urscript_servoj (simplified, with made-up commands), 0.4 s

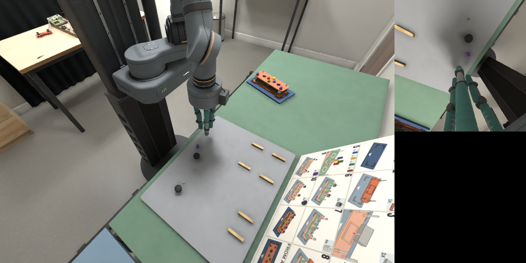R joints -64 102 21 129 -8 34 -29, 354 -28 71, 1 1 -100, -31 -95 -1, 28. Torso joints 720. Base. Camera 605 -362 572, -41 47 -78, 79 61 -5
servoj([-1.1205, 1.7724, 0.3686, 2.2581, -0.1329, 0.5934, -0.5086])
rq_move(199)
set_torso([0.720])
set_base([0.000, 0.000, 0.0000])

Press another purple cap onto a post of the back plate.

servoj([-1.0088, 1.7971, 0.4427, 2.1954, -0.1483, 0.5798, -0.6241])
